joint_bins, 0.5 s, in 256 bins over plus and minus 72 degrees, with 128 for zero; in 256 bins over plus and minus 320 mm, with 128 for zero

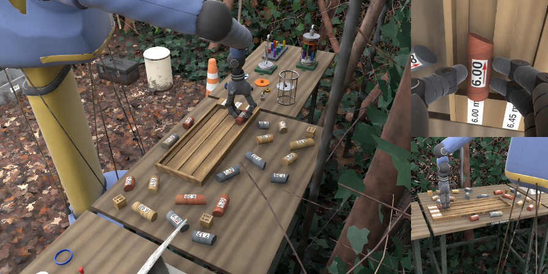R joints 80 20 -115 93 -64 -18 12, 731 -54 45, 11 -6 -99, -86 49 -12, 32, tips 0 -28 176, 15 27 178, -15 27 178. Torso joints 865. Base. Camera 605 -1410 953, -3 79 -61, 100 1 -4

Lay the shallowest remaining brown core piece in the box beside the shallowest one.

133 132 129 141 125 129 122 64 128 128 128 128 128 128 128 128 128 128 128 128 128
